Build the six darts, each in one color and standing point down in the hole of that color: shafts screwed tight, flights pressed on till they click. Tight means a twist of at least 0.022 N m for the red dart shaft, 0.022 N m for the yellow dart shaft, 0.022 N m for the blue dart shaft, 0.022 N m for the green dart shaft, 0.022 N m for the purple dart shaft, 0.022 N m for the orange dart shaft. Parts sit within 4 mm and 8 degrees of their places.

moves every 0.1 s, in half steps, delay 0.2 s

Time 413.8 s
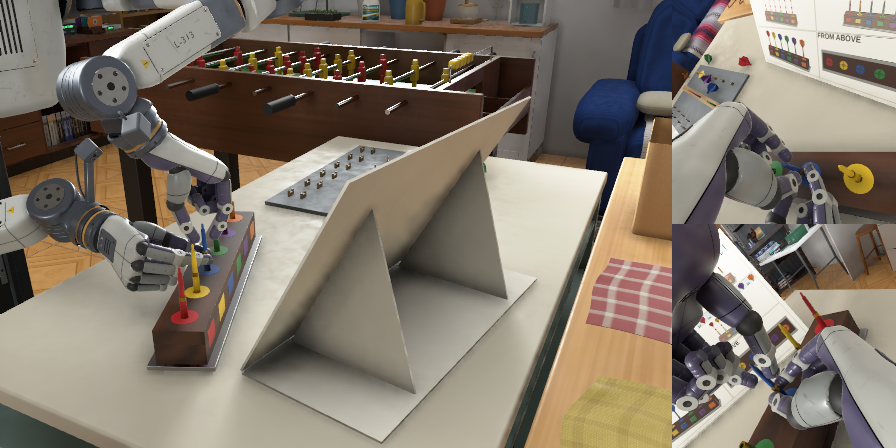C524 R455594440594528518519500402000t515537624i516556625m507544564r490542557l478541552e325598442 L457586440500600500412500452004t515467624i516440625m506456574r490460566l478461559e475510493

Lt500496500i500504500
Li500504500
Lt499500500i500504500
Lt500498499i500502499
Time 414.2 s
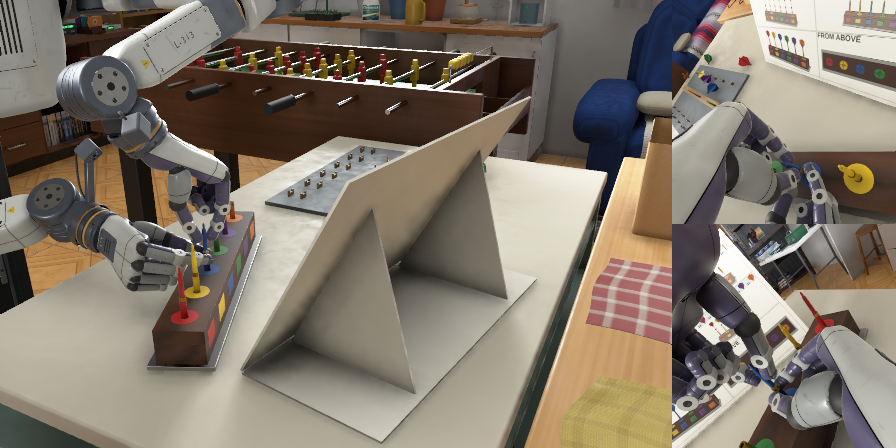C524 R455594440594528518519500402000t515537624i516556625m507544564r490542557l478541552e325598443 L457586440500600500412500452000t515463624i516444625m506456574r490460566l478461559e475510493

Lt501493497i501506497m500500498r500500498l501500499
Lt501489496i501508496m500500497r500500497l501499497
Lt501490497
Lm500500497r500500497
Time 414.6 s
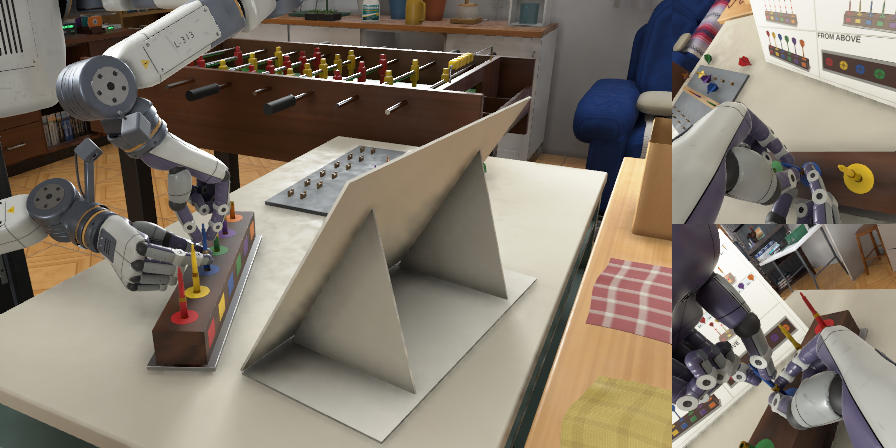C524 R455594440594528518519500402000t515537624i516556625m507544564r490542557l478541552e325598443 L457586440500600500412500452000t515462624i516446625m506456573r490460565l479461559e475510493

Lm500500497r500500497l500500498
L502500500500526500500m500500497l500500498e501484506
L502500500500570500500m500500497r500500497l500500498
L502498502500602500500m500500497r500500497l500499498e519462553
L500498502500614500500
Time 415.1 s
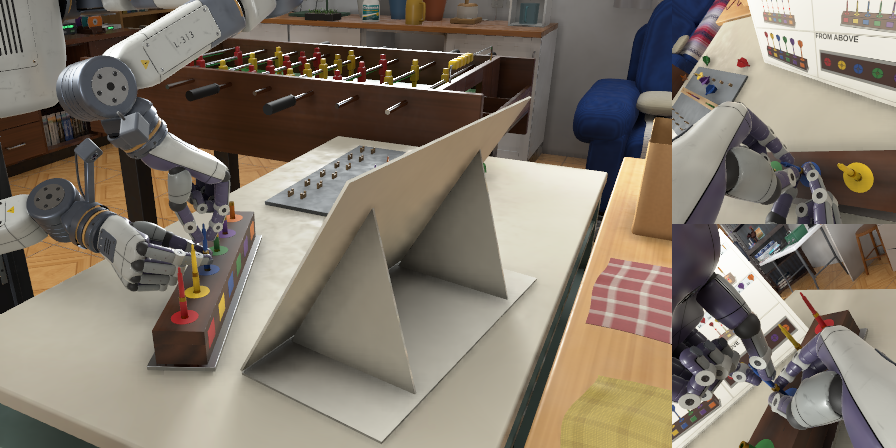C524 R455594440594528518519500402000t515537624i516556625m507544564r490542557l478541552e325598442 L457586440500600500409500458000t515462624i516446625m506456569r490460561l479460555e475508493

L502500500500614500500m500500497r500499498l500499498e526464587
L502500500500616500500
L500500500500618500500e520470604
L500500500498618500500m500499498r499499499l500499499e512470600
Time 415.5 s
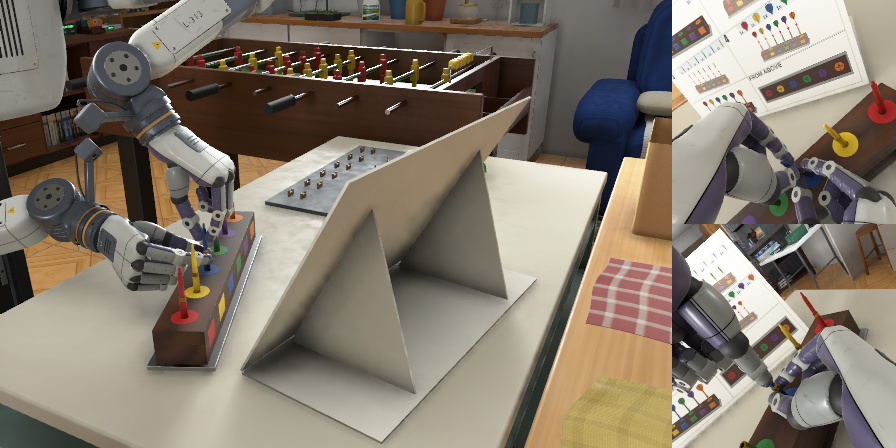C524 R455594440594528518519500402000t515537624i516556625m507544564r490542557l478541552e326599442 L457586440500600500405500532000t515462624i516446625m506456566r490460558l478459553e479501507

L500500500498614500500
L500500500498608502500e490446541
L500500498498596502500r500499499
L502498498498564500500
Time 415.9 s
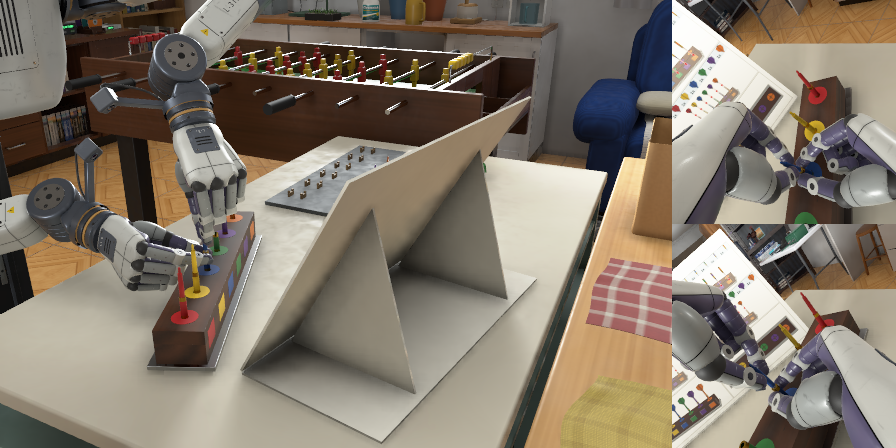C524 R455594440594528518519500402000t515537624i516556625m507544564r490542557l478541552e326598442 L457586440500600501450500587000t515462624i516446625m506455564r490459557l478458552e482495525

L502498498498536500500e483458475
Rt500506499i501493498 L502500500500522502500t501493498r500499499e487472478
L502500502500522502500t501496499i501505499r500499500e490480482
L502500500500520500500t500498499i500503499m500501501r500500501l501501501e496494493
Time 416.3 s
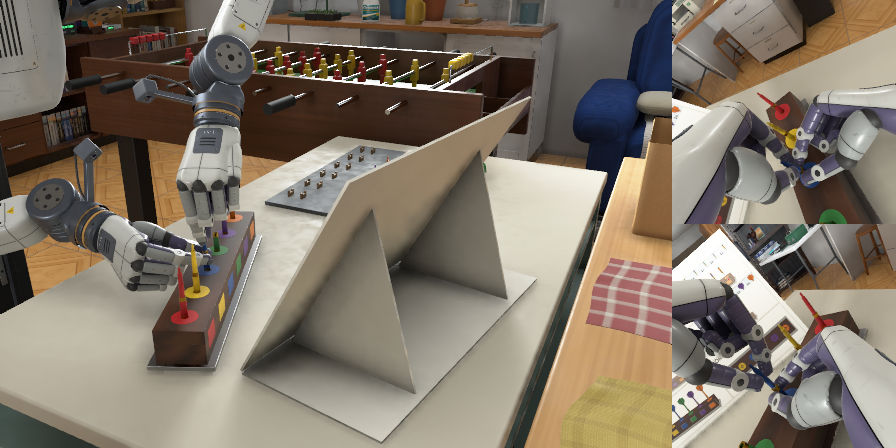C524 R455594440594528518519500402000t515537624i516556625m507544564r490542557l478541552e326599442 L457586440501600500508500600000t515461624i516445625m506455563r490458556l478458551e478483523

Rt501508498i501494498 L502500498500520498500m500501503r500501503l501501502
L500500498500522500500e511524514
L500500498500522500500m500501503r500501502l500501502
L498500502500522500500
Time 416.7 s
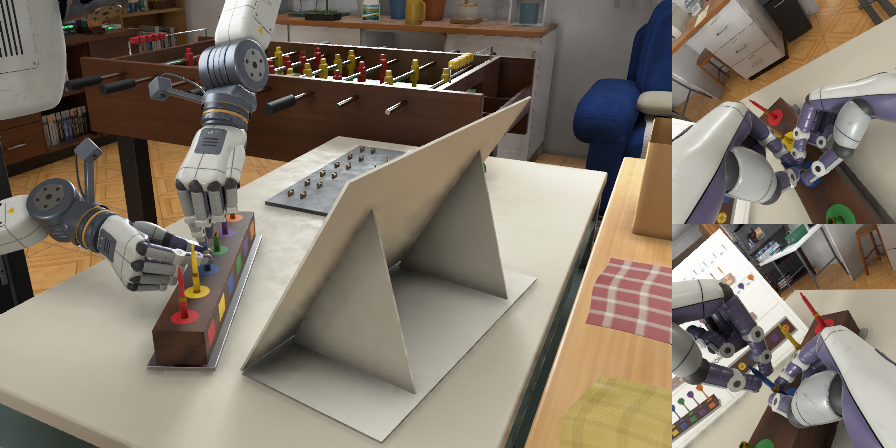C524 R455594440594528518519500402000t515537625i516555625m507544564r490542557l478541552e326598442 L457586440500600500522500598000t515463624i516445625m506455564r490458557l479459552e477481520

L500500502500522500500
L500500500500534500500
L500500498500556500500
L500500500500572500500
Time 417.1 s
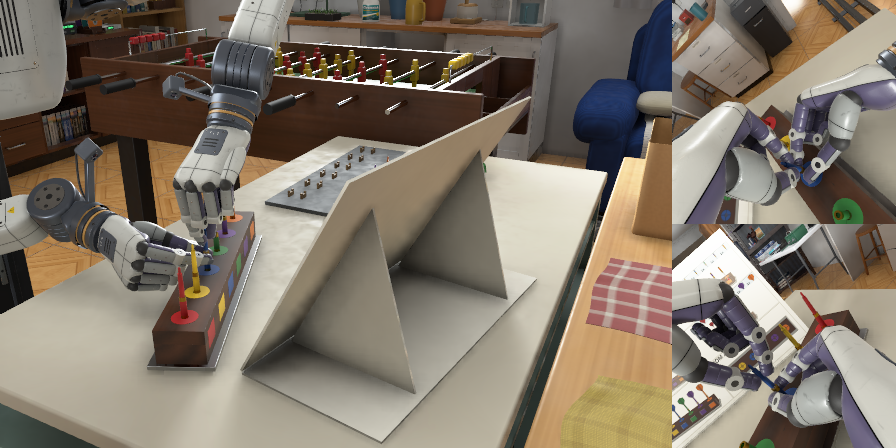C524 R455594440594528518519500402000t515537625i516556625m507544564r490542557l478541552e326598442 L457586440500600500537500593000t516463624i516445625m506456567r490459559l478460554e481491527

L500500500500586500500t500495499i501504499r500500501e505564476
Re500500498 L498500498500602500500i501505499r500499500
L498500498500612500500t500494498i501507498m500499499r500499499l501500499
L498500498500614500500t500493498i501508497m500499498r500499498l500499498
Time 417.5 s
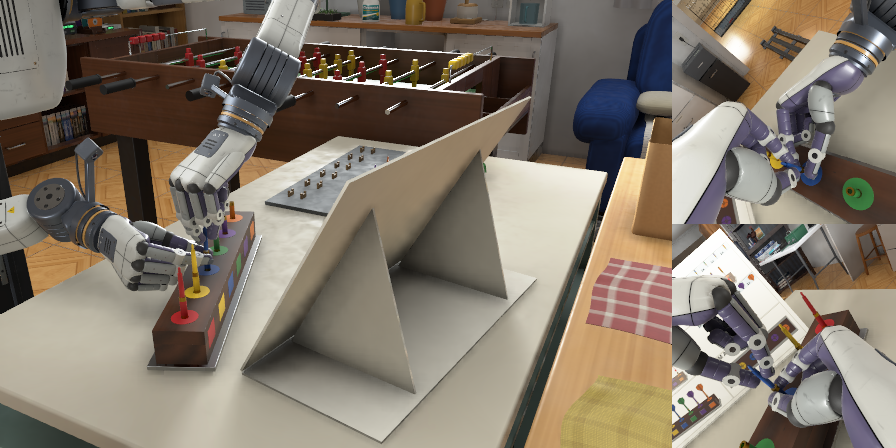C524 R455594440594528518519500402000t515537625i516556625m507544564r490542557l478541552e326599442 L457586440501600500575500566000t516462624i516445625m506456567r490459559l478460554e484508529

L498502500502618500500t500492498i501509497m500500497r500499497e479516396
L500500500502618500500m500500497l500499498
L500500500502618498500t500491497e467492401
L498500500502618498500i502509497m500499498e463478410
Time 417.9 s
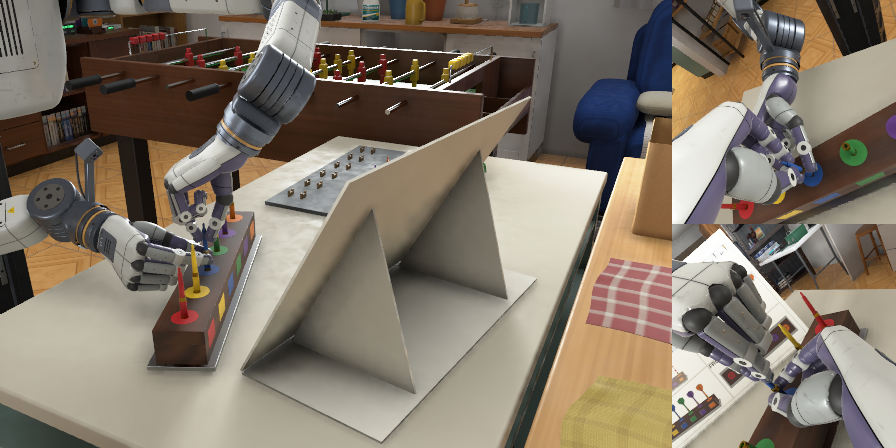C524 R455594440594528518519500402000t515537625i516556625m507544564r490542557l478541552e326598442 L456586440500600499600500492000t516462624i516446625m506456565r490458558l478459552e482514511

Re498502500 L500500502501618496500
L502500502501618496500
L502500502501592496500
L502500502502548498500
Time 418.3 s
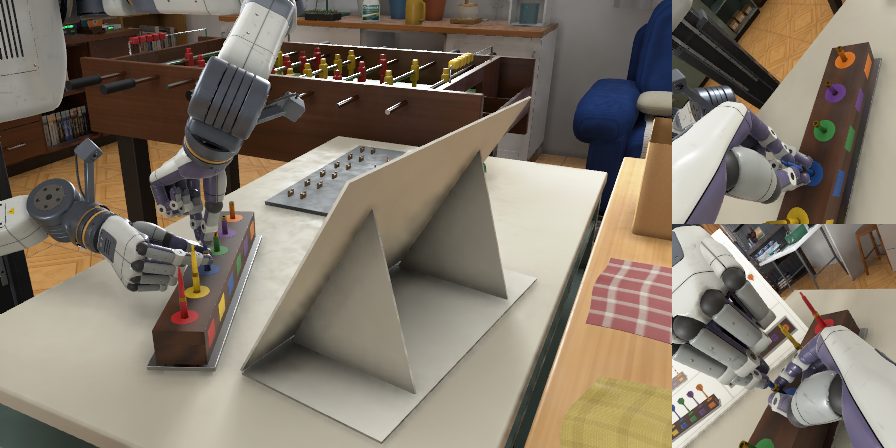C524 R455594440594528518519500402000t515537625i516556625m507544564r490542557l478541552e326599442 L456586440499600499560500420000t515461624i517446625m506455563r490457557l478458551e475512493

L502500500t500493498i501508497r499500499
Lt500496499i500505498m500500501r499500500
Lt500497499i500504498m500501503r500501501l500501501
Li500504499r500501503l501501502
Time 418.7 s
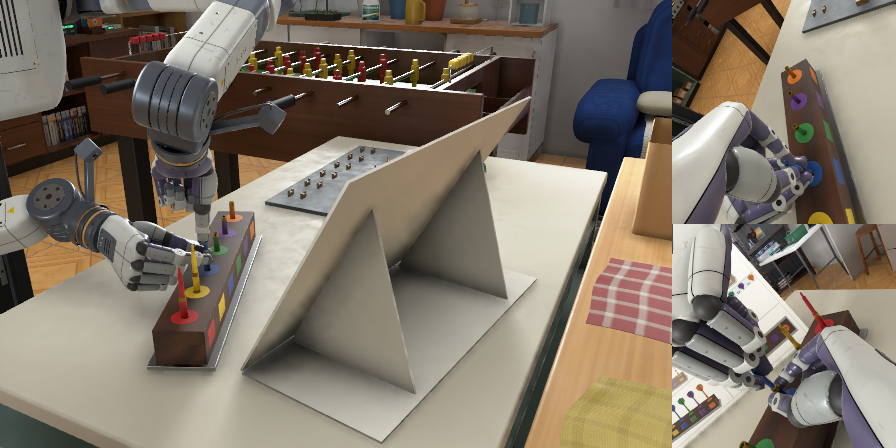C524 R455594440594528518519500402000t515537625i516556625m507544564r490542557l478541552e326599443 L456585440499600500522500402000t515461624i517446626m506455563r490457556l478458551e472510488

Lt500497499i500503499r500500502l500500501
Lt500499500i500501500m500499499r500499500
Lt500501500i500499500m500500498r500500498l500499499
Lt500503500i500497500m500500498r500500498
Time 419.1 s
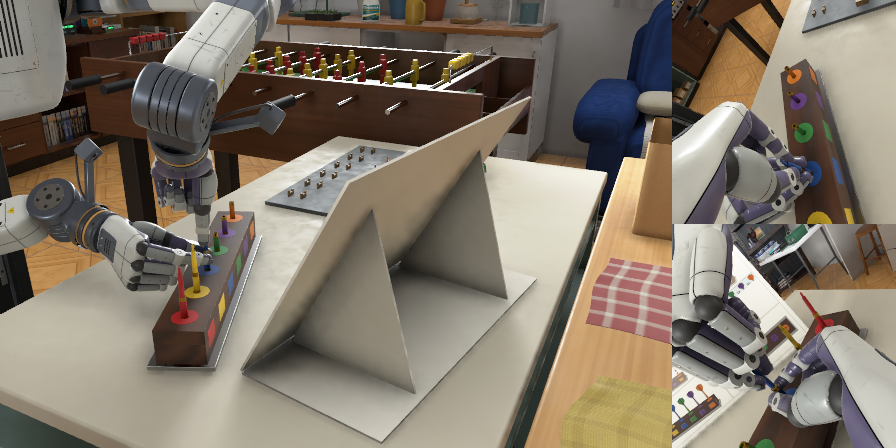C524 R455594440594528518519500402000t515537625i516556625m507544564r490542557l478541552e326599442 L456586440500600500522500403000t515462624i516445626m506456565r490458558l478459553e472510488

Lt500504500i500496500m500500499l500500499
hold
Lm500500502r500501502l500501501
Li499498500m500500504r500501504l501501504
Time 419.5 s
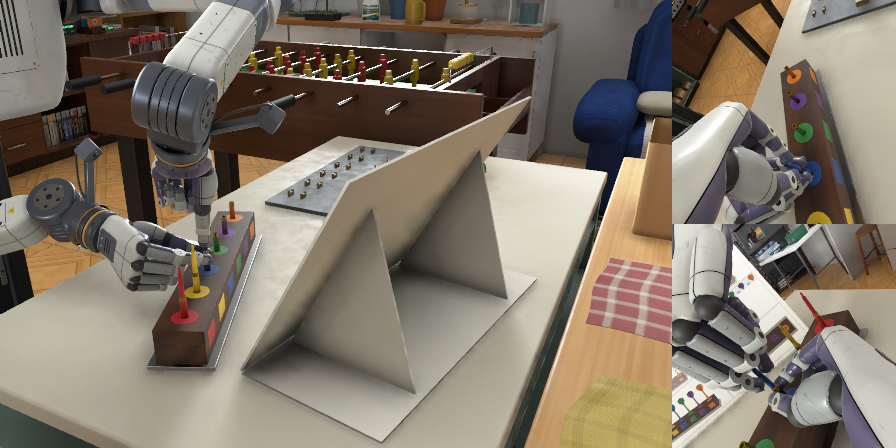C524 R455594440594528518519500402000t515537625i516556625m507544564r490542557l478541552e326599442 L456586440500600500522500403002t515465624i516442626m506455563r490458557l478458552e472510488

L500500500500492500500m500501504l501501503
L500500500500454500500m500503505l501501505e510504516
Re500500498 L502500500500412500500m500502505r500501505
Re502504498 L502500500500390500500r500501505l500501504e527510554
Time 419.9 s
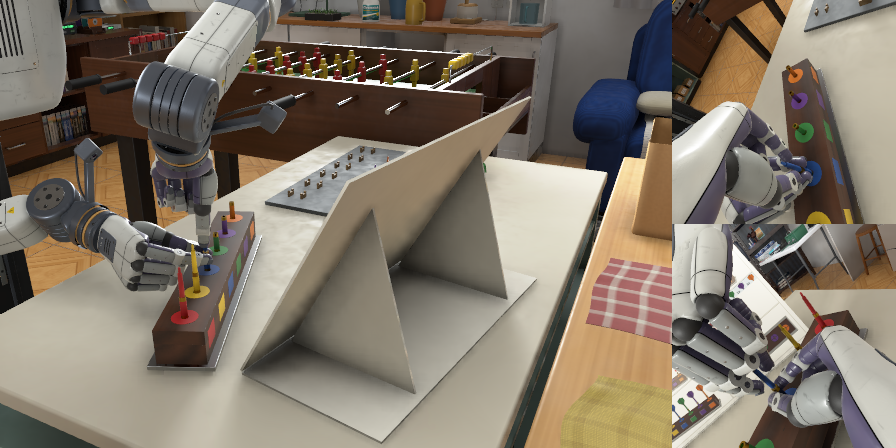C524 R455594440594528518519500402000t515537625i516556625m507544564r490542557l478541552e326599442 L456586440500600500528500404004t515466624i515440626m506456567r490459560l478460555e472510488

L500502500500384500500
Re500500500 L502498498498382500500m500500502r500500502e534500583
L500500500498384500500m500499502
Re500500498 L502498500498384500500e529490600
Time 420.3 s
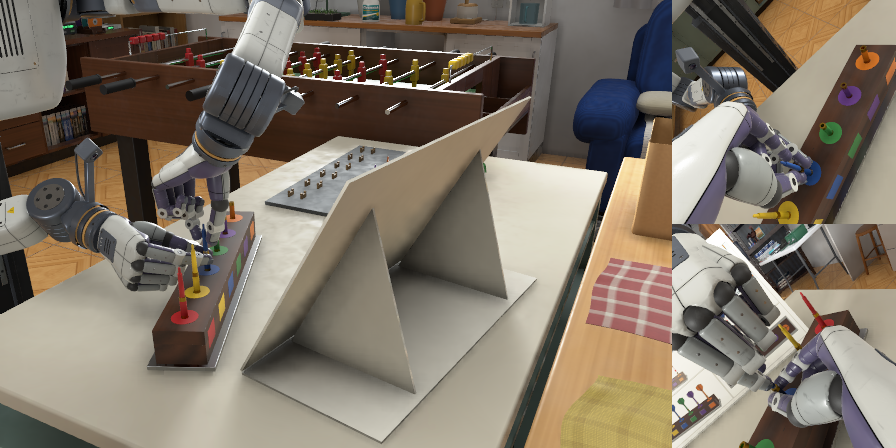C524 R455594440594528518519500402000t515537625i516556625m507544564r490542557l478541552e326598442 L456586440501600500587499451003t515467624i515439626m507458571r490460565l478461559e477513498

L500500502498384502500m500499501
L500500502498384502500m500499501e515472601
L500498502498386500500
L500496500498400500500
